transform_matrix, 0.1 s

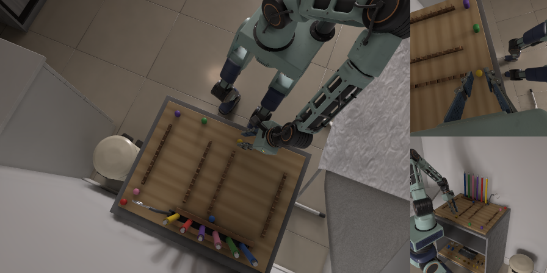R 388 138 89, 11 -41 -91, -97 -25 0, 33. Base. Camera 647 159 1100, -17 -14 -97, -60 80 -1
matrix: 0.225 -0.969 0.106 0.388 -0.878 -0.248 -0.410 0.138 0.423 -0.001 -0.906 0.089; gripper: 0.033
base: 0.000 0.000 0.000

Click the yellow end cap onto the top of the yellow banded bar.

matrix: 0.204 -0.974 0.101 0.389 -0.881 -0.227 -0.414 0.135 0.426 -0.005 -0.904 0.087
